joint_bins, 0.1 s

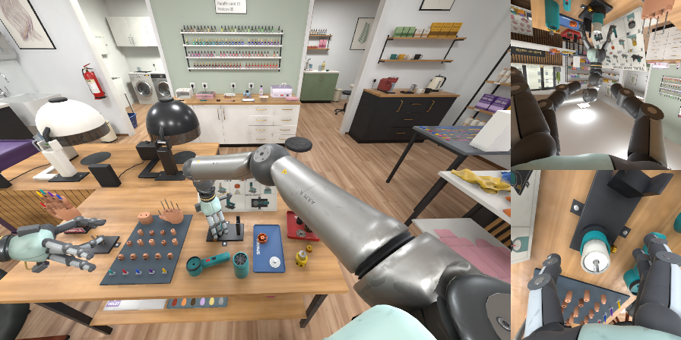R joints 93 -1 -124 50 -66 24 -42, 643 -57 94, -4 -2 -100, -99 -14 4, 111, tips 0 -65 149, 23 74 146, 0 64 150, -23 75 146. L joints 81 71 -92 88 -31 55 -37, 584 266 293, 16 -93 -34, 98 17 0, 44, tips 0 31 145, 23 -101 131, 0 -30 147, -23 -101 131. Torso joints 766. Base. Head -24 36. Camera 137 -32 728, 74 -32 -59, -40 -92 0

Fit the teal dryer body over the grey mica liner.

128 128 128 128 128 128 128 255 128 127 128 128 128 128 128 128 128 128 128 128 128 128 128 128 128 128 128 89 128 128 128 128 128 128 128 128 128 128 128 128 128 128 128 128 128 128
